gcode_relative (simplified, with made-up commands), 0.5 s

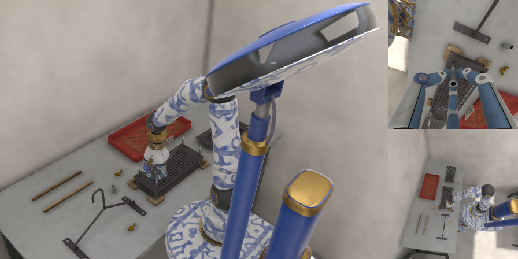R 386 -15 123, 0 0 -100, 99 -15 0, 11, tips 0 -13 146, 12 7 146, -12 6 146. Base. Camera -316 699 1130, 48 -63 -61, -76 -64 7

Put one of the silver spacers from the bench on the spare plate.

G91 G1 X-0.5 Y0.8 Z-33.7 A0.0 B0.0 C0.0 S0.0
